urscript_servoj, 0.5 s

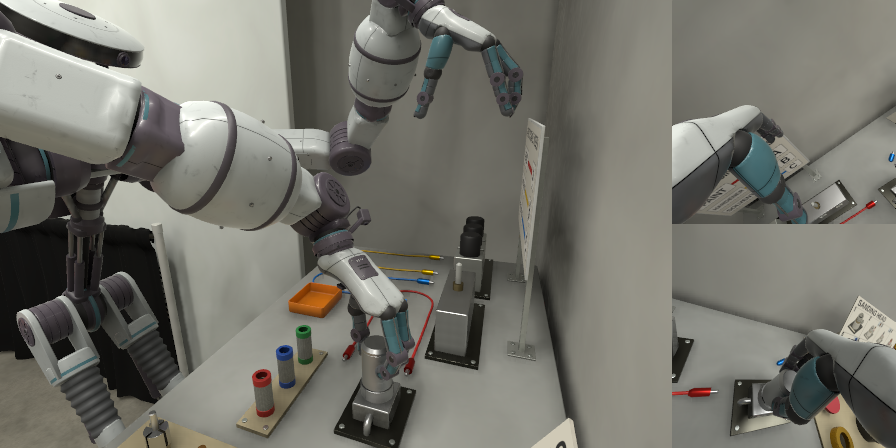R joints 133 22 -122 106 -116 75 -65, 747 -24 972, -1 -1 -100, 90 -43 0, 38, tips 23 30 153, 30 90 154, 6 88 154. L joints 107 32 -39 90 51 -109 35, 818 205 1334, 0 0 -100, -100 0 0, 119, tips 22 14 152, 30 -130 154, 6 -130 154. Torso joints 463. Base. Camera 940 -489 1334, -46 84 -29, 88 47 -4
servoj([2.3254, 0.3927, -2.1242, 1.8415, -2.0242, 1.3089, -1.1362]) # right
rq_move(173) # right
set_thumb([0.023, 0.030, 0.153]) # right
set_index([0.030, 0.090, 0.154]) # right
set_middle([0.006, 0.088, 0.154]) # right
servoj([1.8743, 0.5543, -0.6823, 1.5756, 0.8914, -1.9007, 0.6034]) # left
rq_move(0) # left
set_thumb([0.022, 0.014, 0.152]) # left
set_index([0.030, -0.130, 0.154]) # left
set_middle([0.006, -0.130, 0.154]) # left
set_torso([0.463])
set_base([0.000, 0.000, 0.0000])

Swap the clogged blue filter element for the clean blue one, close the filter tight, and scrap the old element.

servoj([2.3787, 0.5649, -2.2134, 1.8722, -2.0372, 0.6555, -2.0107]) # right
rq_move(206) # right
set_thumb([0.023, 0.057, 0.145]) # right
set_index([0.030, 0.076, 0.151]) # right
set_middle([0.007, 0.083, 0.152]) # right
servoj([1.8763, 0.5540, -0.6829, 1.5728, 0.8912, -1.9008, 0.6014]) # left
set_torso([0.462])
set_base([0.000, 0.000, 0.0001])
